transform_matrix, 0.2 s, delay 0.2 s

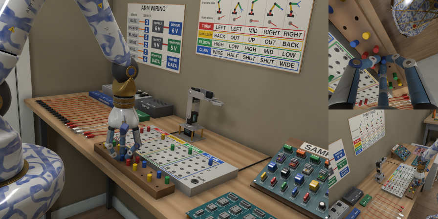R 405 9 18, 0 0 -100, -50 87 0, 16, tips 0 -16 146, 14 8 147, -14 8 146. Base. Camera -33 -687 415, 62 73 -29, 78 -63 7
matrix: -0.867 -0.498 0.000 0.405 -0.498 0.867 -0.001 0.009 0.000 -0.001 -1.000 0.018; gripper: 0.016; thumb: 0.000 -0.016 0.146; index: 0.014 0.008 0.147; middle: -0.014 0.008 0.146
base: 0.000 0.000 0.000

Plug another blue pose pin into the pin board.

matrix: -0.867 -0.498 0.002 0.406 -0.498 0.867 -0.001 0.009 -0.001 -0.002 -1.000 0.015; gripper: 0.000; thumb: 0.000 -0.011 0.147; index: 0.008 0.005 0.147; middle: -0.008 0.005 0.146
